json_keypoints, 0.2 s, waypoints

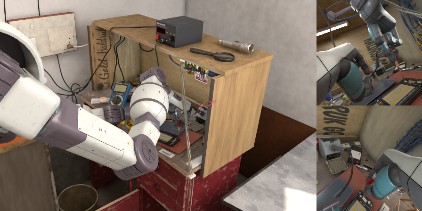R 796 -7 855, 7 4 -100, 57 -82 0, 0, tips 22 44 153, 24 70 155, 9 56 79. L 790 97 827, 69 -31 -65, -65 11 -75, 0, tips 24 -45 133, 27 -72 136, 9 -54 92. Base. Camera -74 -853 1592, 58 66 -47, 76 -65 3
{"right": {"points": [787.2, -12.8, 974.6, 790.1, 0.8, 855.0, 801.4, -15.7, 855.1], "thumb": [21.6, 43.9, 152.6], "index": [24.4, 70.0, 154.7], "middle": [8.8, 55.7, 78.7]}, "left": {"points": [707.1, 134.2, 905.5, 783.6, 98.0, 819.9, 796.7, 95.8, 834.9], "thumb": [23.9, -45.1, 132.9], "index": [26.9, -71.8, 135.7], "middle": [8.7, -54.1, 92.5]}, "base": [0.0, 0.0, 0.000]}

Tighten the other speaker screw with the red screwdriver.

{"right": {"points": [788.2, -12.7, 978.6, 790.8, 1.0, 859.0, 802.6, -15.2, 859.1], "thumb": [24.1, 56.9, 148.5], "index": [26.4, 56.2, 149.8]}, "left": {"points": [707.5, 134.4, 905.2, 784.0, 98.2, 819.6, 797.1, 95.9, 834.6], "thumb": [23.6, -44.7, 133.1], "index": [26.7, -72.1, 135.6], "middle": [8.7, -54.1, 92.6]}, "base": [0.1, 0.0, 0.000]}
